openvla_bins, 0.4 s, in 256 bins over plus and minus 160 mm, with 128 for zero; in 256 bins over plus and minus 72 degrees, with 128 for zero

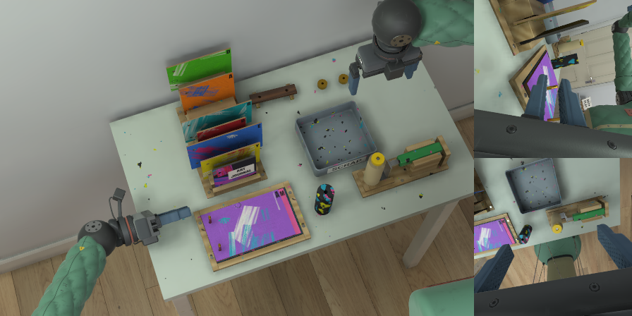R 293 -158 1535, 4 41 91, 95 -29 9, 110. L -122 126 1750, 93 -28 22, 24 4 -97, 16. Base. Camera 1708, -4 -41 -91

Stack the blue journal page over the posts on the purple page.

128 128 128 128 128 128 255 120 103 133 156 122 132 38 128 128 128
